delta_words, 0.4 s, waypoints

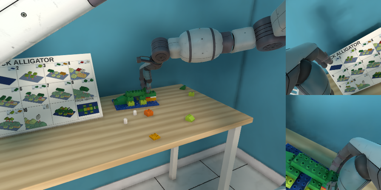R 22 380 1064, 0 100 4, -31 -4 95, 26, tips 21 35 153, 29 81 154, 6 82 154. L -411 66 672, 0 100 0, 53 0 -85, 119, tips 21 14 152, 30 -130 154, 6 -130 154. Base. Camera 1199, 0 37 93, 100 -1 0

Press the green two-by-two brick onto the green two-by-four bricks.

R down 12 away 1 close 14t503527491i500481494m500490497 L left 1 down 1 tipaway 0 B500500500
